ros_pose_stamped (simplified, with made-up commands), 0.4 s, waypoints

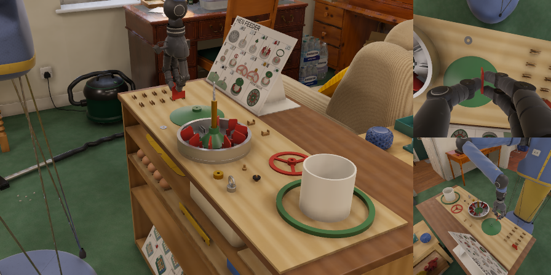R 622 -21 133, 1 4 -100, -13 99 4, 0, tips 0 -11 176, 15 10 178, -15 11 178. Base. Camera 66 -1439 706, 38 81 -46, 90 -43 -1
pose: {position: {x: 0.6222, y: -0.0210, z: 0.1330}, orientation: {x: -0.065, y: 0.998, z: 0.020, w: 0.004}}
gripper: {position: 0.0000}
thumb: {thumb_x: 0.0000, thumb_y: -0.0110, thumb_z: 0.1759}
index: {index_x: 0.0152, index_y: 0.0104, index_z: 0.1780}
middle: {middle_x: -0.0152, middle_y: 0.0107, middle_z: 0.1777}
base: {forward: 0.0000, left: 0.0000, turn_left: 0.000}

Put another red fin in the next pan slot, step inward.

pose: {position: {x: 0.6040, y: -0.1381, z: 0.1323}, orientation: {x: 0.277, y: 0.961, z: 0.025, w: 0.004}}
gripper: {position: 0.0002}
thumb: {thumb_x: 0.0000, thumb_y: -0.0012, thumb_z: 0.1715}
index: {index_x: 0.0152, index_y: 0.0016, index_z: 0.1744}
middle: {middle_x: -0.0152, middle_y: 0.0026, middle_z: 0.1746}
base: {forward: 0.0001, left: -0.0001, turn_left: 0.000}
